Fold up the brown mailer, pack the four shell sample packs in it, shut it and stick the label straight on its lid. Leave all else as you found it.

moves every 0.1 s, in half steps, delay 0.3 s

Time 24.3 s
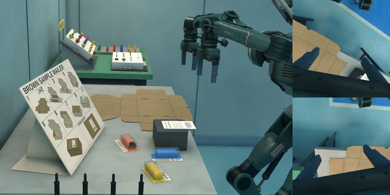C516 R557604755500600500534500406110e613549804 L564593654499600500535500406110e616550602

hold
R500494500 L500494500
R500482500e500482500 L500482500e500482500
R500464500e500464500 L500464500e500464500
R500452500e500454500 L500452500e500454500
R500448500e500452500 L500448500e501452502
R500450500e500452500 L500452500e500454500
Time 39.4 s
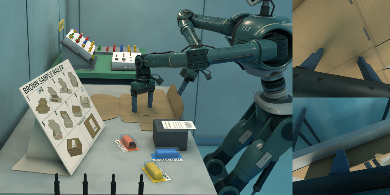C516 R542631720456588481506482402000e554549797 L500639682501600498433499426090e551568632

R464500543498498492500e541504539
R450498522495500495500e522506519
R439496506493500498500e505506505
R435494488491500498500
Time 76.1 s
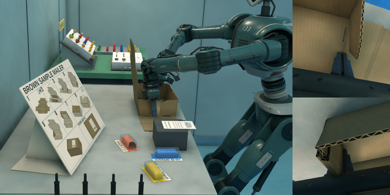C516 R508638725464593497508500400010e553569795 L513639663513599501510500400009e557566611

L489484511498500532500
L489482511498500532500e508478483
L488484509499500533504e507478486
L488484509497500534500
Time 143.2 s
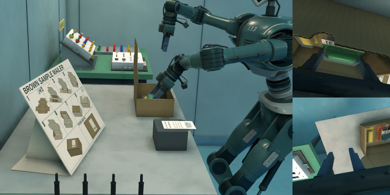C516 R524584754486599498511500401040e573546816 L508628685439579495508500400086e562565618

R467510484488480524500 L516408498500502500500e503448487
R467508484488480526504 L521414492500504500496e509450479
R466508482488480526500 L515432471501512504500
R469508484488480524504 L509452448502520508493
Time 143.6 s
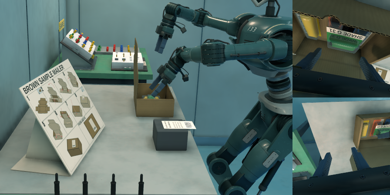C516 R516587751470594486526494404053e576550818 L509616685438579495508500400099e562560617

R468506482488478524500 L502466429505526511500
R469508484488478524505 L498472424506530513496
R469508485486480526500 L492476425504532514500
R469508484486480526504 L489476428503532512496e580496421
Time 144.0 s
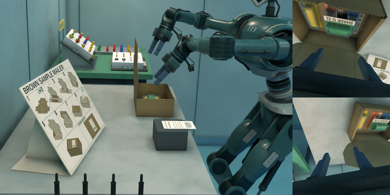C516 R509588748456585472542492410061e579554821 L512603677435576504496502400091e567552607

R469506484488480524500 L484478434505530511500e574496437
R469506484488480524504 L478480442505530511495e567496449
R471508483488480524500 L473480447506532513500
R473506484487480522500 L469478452506532513496
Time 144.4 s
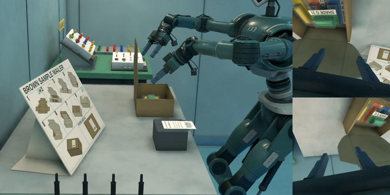C516 R502590744446573457557494418070e581558823 L511597661431569522473503404083e584552587

R483500490492488515500 L467478455504532514500
R493502498 L468480459504530514500
L480486472502518508500
hold
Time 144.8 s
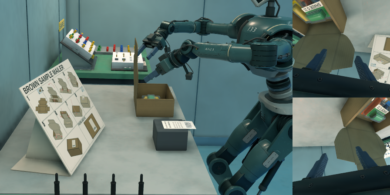C516 R496591741443559443569498428074e582562823 L505593650433562540451503413074e596552578

hold
hold
hold
hold
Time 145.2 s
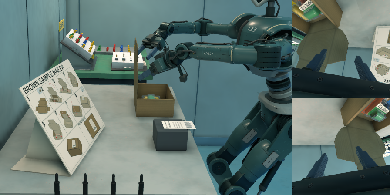C516 R495591741442558443569498428074e582563823 L502591645435559549441502419074e599552576

hold
L501502502
hold
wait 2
R478520481497500503496 L477522514505500503496
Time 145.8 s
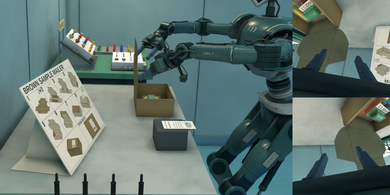C516 R496591741442558443569498428074e582563823 L502591645435559548441502419074e599552577

R457540464493500504487e463516471 L454542529508500506488
R454546460 L449548532
R465532468499500502487 L462534527501500502486
R480518480 L478518518
R491510490500502500486 L490510509500496500485
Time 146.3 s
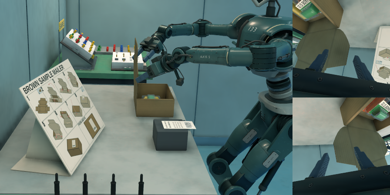C516 R491596737441556441569497428061e578565820 L497595649434556550441503419062e594554579

R503506497500512500500 L502506501500488500500
R516504498501522502489 L515504502498478501489
R525502500503530503500 L524502504499470502500
R528500497501534504492 L527500507499466502490
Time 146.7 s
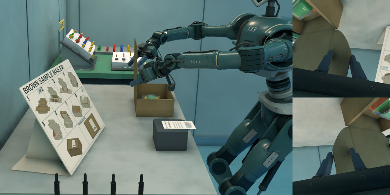C516 R486601732441555441569497428039e573567815 L491601653433555550442503419039e588556583

R528500495499536504500 L527500509499464502490
R529500492501536504490 L528500511499464504491e490522509
R529500486501536504490 L527500518499464504500
R527500486499538504493e474522465 L526502518499462504495
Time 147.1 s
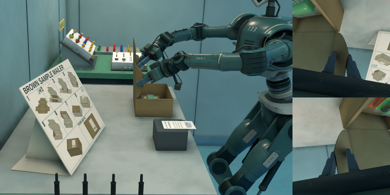C516 R490601732429555456553499415023e575570816 L496601653424555535459501409021e590559582

R523500479497536505500 L521502525501462504500
R519502478499536504495 L517502524501462504494
R519502470499530504495 L517502531502470506495
R514502476500524506500 L513504526500476506500
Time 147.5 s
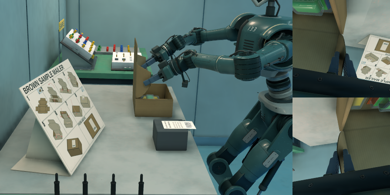C516 R497601729418552476528500404010e571575811 L502601657416552513485499401011e585564586

R508502485499514504500 L509504516
hold
R503500495 L501500504500500500500
hold
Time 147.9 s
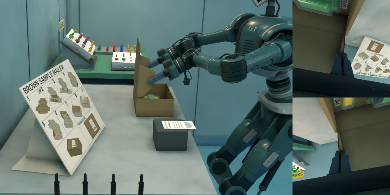C516 R501602723413549494507500400003e564581800 L505601663413549494507500400003e576569596

R501500496
hold
hold
R512512497500498506500 L512514505502502506500
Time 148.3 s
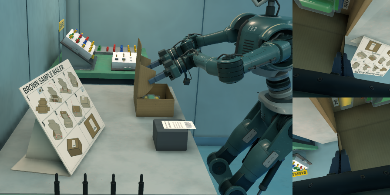C516 R501602723412548496504500400003e564582798 L505601664413548492509500400003e575569597

R523524500498498515500 L522526506500502515500
R529532501498496517500e520526513 L529534507499500519500
R527536501498496517500e520524511 L529536507501500518500e507530502
R525536500496498518500e519526507 L527536507501502518500
R523538500497498519500 L522538506499502521500
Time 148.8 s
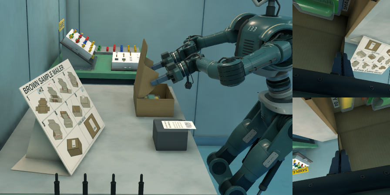C516 R504604723409541496504500400003e565584799 L508604664409541491510500400003e576572597

R518540499497498521500 L520538505500502523500
R520540499499498519506 L518538506499504521500
R529526499499496504500 L512526505499504513500
R539510500501496489510
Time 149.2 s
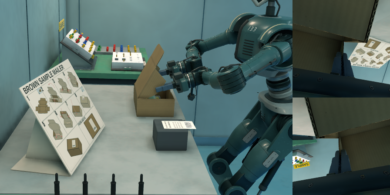C516 R509611724403525495505499400003e569590801 L513611665404525490511501401003e577579598

R544498503502498483500
R546496502502498483507e500492508 L500504500
R544496503502498485500
R539496506504500484503
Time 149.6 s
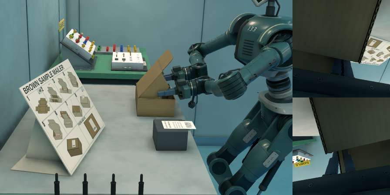C516 R516615724403523494506499400015e573594802 L515615666402517491509501400003e579585599

R523492523508502477500
R506490538515502469504
R497486544518502466500
R497484544518500466504
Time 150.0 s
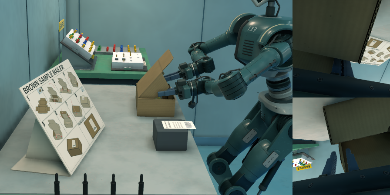C516 R525614725407535493507501400025e573593803 L515615666402517491509501400003e579585599

R498478538516496469500e497446526
R496470532517492471505
R493464527517486471500
R491460521515482471505
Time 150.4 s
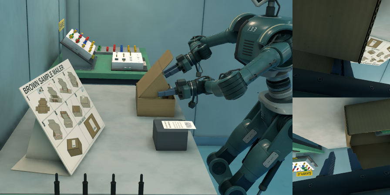C516 R525610734418557500508511401033e573585808 L515615666402517492509501400003e579585599

R492454517516478473500
R492452515516476475506
R491452513514476476500
R490454509514476476505
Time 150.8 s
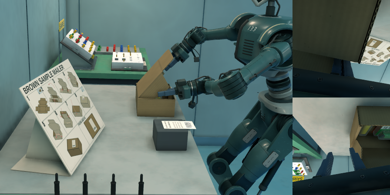C516 R524601739432573499523519405043e573574813 L515615666402517492509501400003e579584599

R490456503514476476500
R490456494512474476506
R489458489513472478500
R488460485513472480505
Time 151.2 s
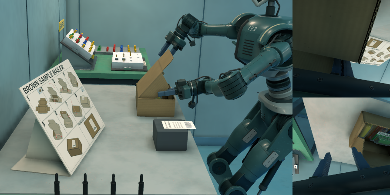C516 R522591742448585496544523413054e571565814 L515615666402517492509501400003e579584599

R487460483513472480500
R487462481511470480506e474458465 Le500502500
R487462481511470480500e482440470
R487460483511472480505e482438463
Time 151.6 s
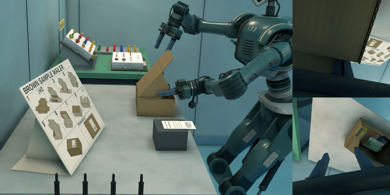C516 R520581739464593494565521427065e566559808 L515615666402517492509501400003e579584599

R488462478511470480500e485434460
R486466473509470481505e486440456
R486474464508470483500e484452446
R488482454508468485505e482460439
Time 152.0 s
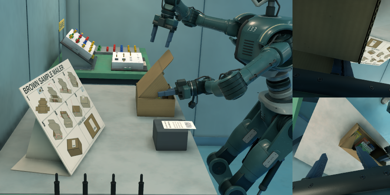C516 R517573735480598496583515446076e561548800 L515615666402517492509501400003e579585599

R488490441505466488500e480472433
R488494433503464489505e478486427
R489500428503464489500e481490422
R491502426501464489504e487482419
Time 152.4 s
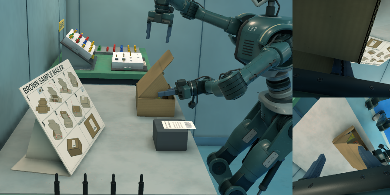C516 R515567726493600499595506468086e557537789 L515615666402517492509501400003e579585599

R489502426502464491500e492484415
R490500430502466491500e496494416
R495502458500480494500
R498502486
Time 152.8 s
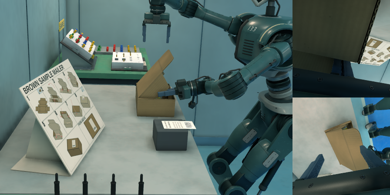C516 R512567710502600499600498495095e553533772 L515615666402517492509501400003e579585599

hold
hold
R506534500502504491500
R513568503501506481500
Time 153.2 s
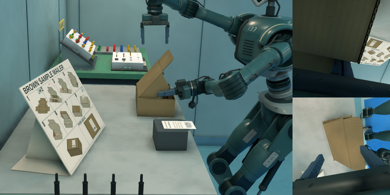C516 R511567702506600500600494508095e553532760 L515615666402517492509501400003e579585599

R515574502500504484500
R517560502
R521552503
R523550502502500499492e498518523
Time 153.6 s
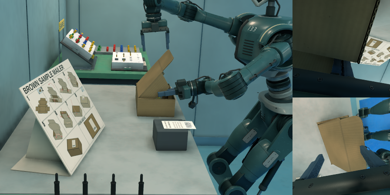C516 R513577703514599501599486505095e551537760 L515615666402517492509501400003e579585599

R519554501
R516554500501500502482 L498496501501500502495
R509554502499500504500 L501496502502500501500
R501550502499502511489
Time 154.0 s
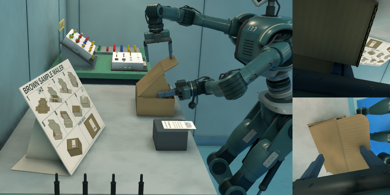C516 R518587703516599501599484505089e550543764 L515616666402518492509501400003e579585599

R492540502500502523500
R490528501499500533491
R490520501498500538500
R482524503498502540489e505492526
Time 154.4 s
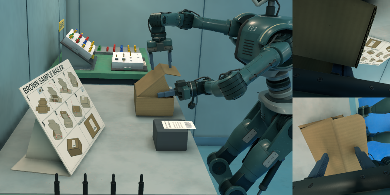C516 R520597703512599500599488505068e550547768 L515616665402517490510500400002e579585599

R478530502500502539500e506492521
R474532503501502541487
R474536503499502542500
R472536503498502540500
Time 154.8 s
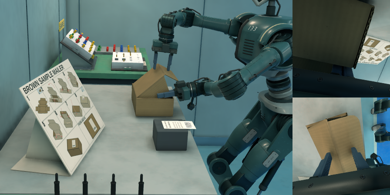C516 R519597703488599498599512505051e551546774 L515616664402516488512499401002e579585600

R476536502501504527500
R478538504502504514500
hold
hold
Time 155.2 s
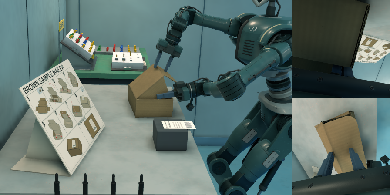C516 R518597702464593496593536505040e552543778 L514617663403516484516498401002e578586601

R486518504
R495498503503504505504
R501482502502502501500
R501472498503498495513
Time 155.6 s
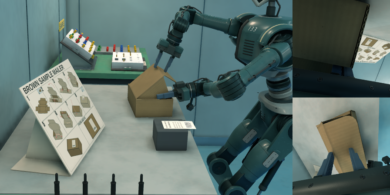C516 R518597702463593496593538505040e552543778 L514617663403516484515498401002e578586601

R493470496503498487500
R488474495504496476513
R484474496504494470500
R484474496504494468517e495492464
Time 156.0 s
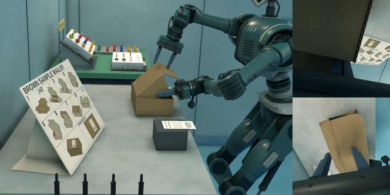C516 R519592703467594498594533506055e552541778 L515615665402518490511500401002e578585600

R486474495503494466500e495490458
R486472495503492466517
R486472495505492465500
R488474495504494468500
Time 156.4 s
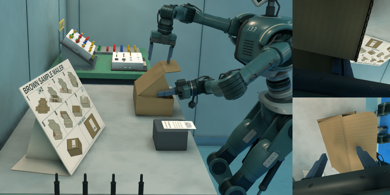C516 R516586702490599500599510511080e551540772 L515615666402517492509501400002e579585599

R495484497501496481500
R498496501
hold
hold
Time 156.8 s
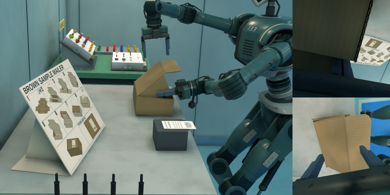C516 R514581701515599502598485516093e551539760 L515615666402518492509501400002e579585599

R502512501502504499500 L493504498500500494500
R505524505500508500500 L487508499501500487500
R508532508500510500500 L489506499501500489500
R508530508500510500500
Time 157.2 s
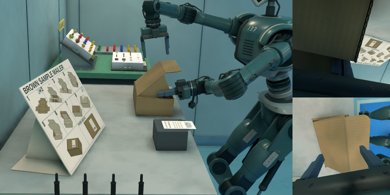C516 R514581701515599502597484517093e551539758 L515615666402518492509501400002e579585599

R508530506500510500500
R507528504500508500500 L500506500501500498510
R505516505
R501506502
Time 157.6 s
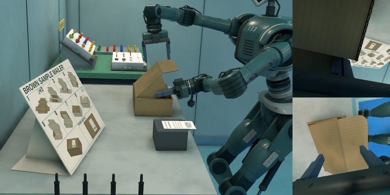C516 R516587703516599502598484509093e550543762 L513616666403523492509501400002e579584599

hold
L502498499501500502500
L509492502498502509500
L515488502498502515500e500502500
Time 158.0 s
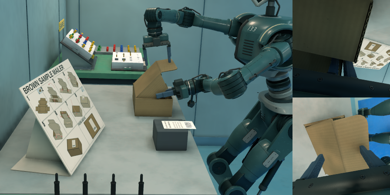C516 R516590703516599501599484507093e550545764 L513616666403524492509501400012e579584599

L517486502497502519500e501504502
L515486502497502519500e502506501
L511492501499502513500
L504496501
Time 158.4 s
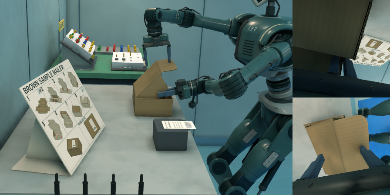C516 R516590703516599501599484507093e550545764 L516615666402517493508501400012e579584599

hold
L500500500500500500488
hold
hold
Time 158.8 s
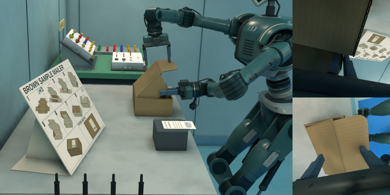C516 R516590703516599501599484507093e550545764 L518613666401509493507500400012e579585599

hold
hold
hold
hold
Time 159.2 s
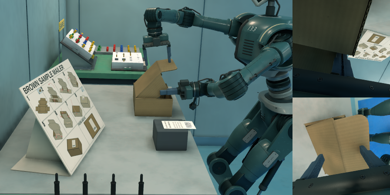C516 R516590703516599501598484507093e550545764 L518613666401509493507500400002e579585599

hold
R509522502500502500493
R515542502499502502482
R511548501499502513500e501512527
R501540502500502523487e503502528
R496530501499500529500e503502528
